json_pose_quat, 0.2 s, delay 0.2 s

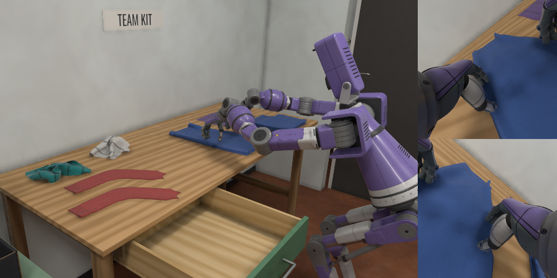R 731 -89 846, 0 -1 -100, 100 -3 0, 57, tips 15 11 125, 21 83 125, 4 83 126, -13 84 121. L 736 102 844, 0 0 -100, -100 2 0, 57, tips 15 -11 124, 21 -83 125, 4 -83 125, -13 -83 121. Base. Camera -217 1584 1491, 52 -78 -35, -83 -56 3
{"right": {"position": [0.731, -0.089, 0.846], "rotation": [0.003, 0.716, 0.698, -0.001], "gripper": 0.057, "thumb": [0.015, 0.011, 0.125], "index": [0.021, 0.083, 0.125], "middle": [0.004, 0.083, 0.126], "ring": [-0.013, 0.084, 0.121]}, "left": {"position": [0.736, 0.102, 0.844], "rotation": [0.001, -0.700, 0.715, 0.000], "gripper": 0.057, "thumb": [0.015, -0.011, 0.124], "index": [0.021, -0.083, 0.125], "middle": [0.004, -0.083, 0.125], "ring": [-0.013, -0.083, 0.121]}, "base": [0.000, 0.000, 0.000]}

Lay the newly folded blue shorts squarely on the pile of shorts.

{"right": {"position": [0.731, -0.089, 0.834], "middle": [0.003, 0.083, 0.126]}, "left": {"position": [0.736, 0.101, 0.833], "index": [0.021, -0.082, 0.125]}}
